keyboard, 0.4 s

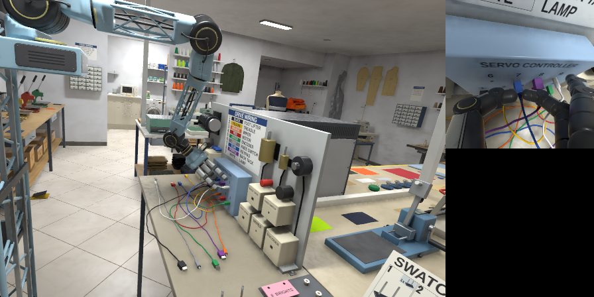R 11 432 1150, 75 66 5, 23 -19 -96, 7, tips 0 -16 157, 30 98 175, 0 14 163, -30 95 177. Base. Camera 565, 3 24 97, 99 -11 0

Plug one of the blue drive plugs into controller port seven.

> a8 r1 s3 x7
